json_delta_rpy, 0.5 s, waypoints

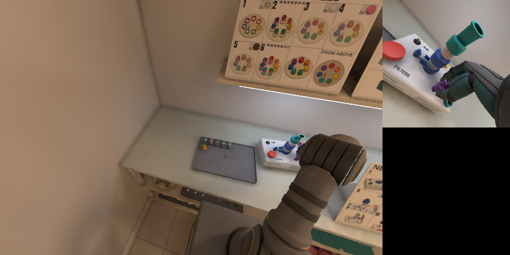R 521 -237 106, 0 0 -100, 100 4 0, 19, tips 13 22 105, 20 53 106, 5 53 105. Base. Head 17 49. Camera 15 181 734, 63 19 -75, 29 -96 0

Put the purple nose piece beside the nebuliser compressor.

{"arm": {"position": {"x": 2.4, "y": 1.0, "z": -7.3}, "rotation": {"roll": 0.5, "pitch": 0.1, "yaw": -4.8}, "grip": 0.05, "thumb": {"thumb_x": 0.9, "thumb_y": 9.4, "thumb_z": -2.1}, "index": {"index_x": -0.8, "index_y": -5.2, "index_z": -1.3}, "middle": {"middle_x": -0.2, "middle_y": -5.7, "middle_z": -2.3}}, "base": {"forward": 0.0, "left": 0.2, "turn_left": 0.0}}
